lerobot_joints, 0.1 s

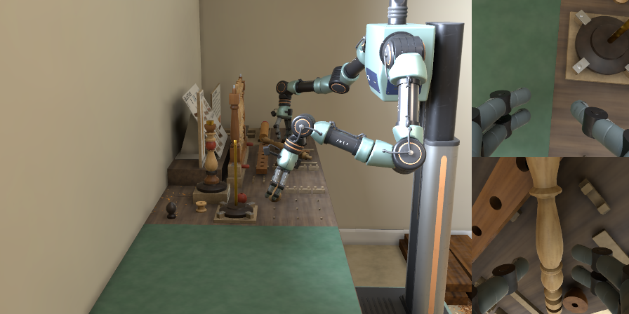R joints 23 51 44 64 -91 95, 432 -607 79, 5 33 -94, -65 -71 -28, 41, tips 0 -30 146, 12 28 147, -12 28 147. L joints -4 26 117 22 -86 104, 480 329 119, 42 1 -91, 3 -100 0, 39, tips 0 29 145, 12 -27 147, -12 -27 147. Torso joints 731. Base. Camera 469 1977 681, 7 -96 -26, -100 -7 -1
{"right_j1.pos": 23.1, "right_j2.pos": 51.4, "right_j3.pos": 44.0, "right_j4.pos": 63.8, "right_j5.pos": -90.6, "right_j6.pos": 95.2, "right_grip.pos": 32, "right_thumb_x.pos": 0.0, "right_thumb_y.pos": -29.7, "right_thumb_z.pos": 145.6, "right_index_x.pos": 11.5, "right_index_y.pos": 28.4, "right_index_z.pos": 146.7, "right_middle_x.pos": -11.5, "right_middle_y.pos": 28.4, "right_middle_z.pos": 146.7, "left_j1.pos": -4.2, "left_j2.pos": 26.2, "left_j3.pos": 117.1, "left_j4.pos": 22.2, "left_j5.pos": -85.9, "left_j6.pos": 103.6, "left_grip.pos": 31, "left_thumb_x.pos": 0.0, "left_thumb_y.pos": 28.7, "left_thumb_z.pos": 145.1, "left_index_x.pos": 11.5, "left_index_y.pos": -26.9, "left_index_z.pos": 146.7, "left_middle_x.pos": -11.5, "left_middle_y.pos": -27.1, "left_middle_z.pos": 146.6, "t1.pos": 730.7, "forward.pos": 0.0, "left.pos": 0.0, "turn_left.pos": 0.0}

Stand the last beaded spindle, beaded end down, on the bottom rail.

{"right_j1.pos": 23.5, "right_j2.pos": 50.3, "right_j3.pos": 42.6, "right_j4.pos": 62.8, "right_j5.pos": -89.6, "right_j6.pos": 94.0, "right_grip.pos": 33, "right_thumb_x.pos": 0.0, "right_thumb_y.pos": -29.3, "right_thumb_z.pos": 145.5, "right_index_x.pos": 11.5, "right_index_y.pos": 28.4, "right_index_z.pos": 146.6, "right_middle_x.pos": -11.5, "right_middle_y.pos": 28.2, "right_middle_z.pos": 146.9, "left_j1.pos": -4.2, "left_j2.pos": 26.2, "left_j3.pos": 117.1, "left_j4.pos": 22.2, "left_j5.pos": -85.9, "left_j6.pos": 103.6, "left_grip.pos": 31, "left_thumb_x.pos": 0.0, "left_thumb_y.pos": 28.0, "left_thumb_z.pos": 145.1, "left_index_x.pos": 11.5, "left_index_y.pos": -27.0, "left_index_z.pos": 146.6, "left_middle_x.pos": -11.5, "left_middle_y.pos": -26.7, "left_middle_z.pos": 146.5, "t1.pos": 730.7, "forward.pos": 0.0, "left.pos": 0.1, "turn_left.pos": 0.0}
